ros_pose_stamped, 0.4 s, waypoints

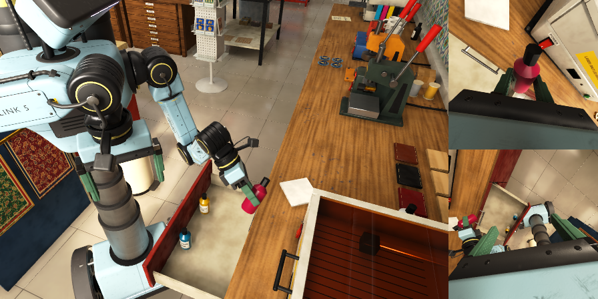R 414 81 1176, 0 0 -100, 0 -100 0, 110. L 376 390 948, 50 39 -78, 86 -35 38, 43. Camera 826 94 1585, -69 31 -65, 40 91 1
right_pose: {position: {x: 0.4138, y: 0.0808, z: 1.1760}, orientation: {x: -1.000, y: 0.000, z: 0.000, w: 0.000}}
right_gripper: {position: 0.1100}
left_pose: {position: {x: 0.3762, y: 0.3896, z: 0.9483}, orientation: {x: -0.750, y: -0.570, z: -0.334, w: 0.004}}
left_gripper: {position: 0.0432}

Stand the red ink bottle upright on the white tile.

right_pose: {position: {x: 0.4137, y: 0.0808, z: 1.1760}, orientation: {x: -1.000, y: 0.000, z: 0.000, w: 0.000}}
left_pose: {position: {x: 0.3590, y: 0.5108, z: 0.9621}, orientation: {x: -0.778, y: -0.433, z: -0.428, w: 0.153}}
left_gripper: {position: 0.0336}
